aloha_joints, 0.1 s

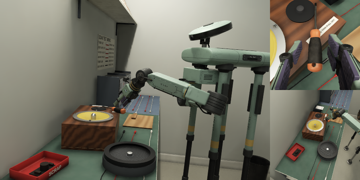R joints -86 95 69 130 63 60 13, 636 -23 186, 36 -59 -72, -85 -52 1, 50. Torso joints 611. Base. Camera 882 1230 462, -25 -96 -15, -97 24 7
[-1.499, 1.655, 1.204, 2.265, 1.096, 1.042, 0.231, 0.41, 0.611, 0.000, 0.000, 0.000]

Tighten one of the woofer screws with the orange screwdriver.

[-1.617, 1.401, 1.270, 2.333, 1.135, 0.926, 0.382, 0.41, 0.611, 0.000, 0.000, 0.000]
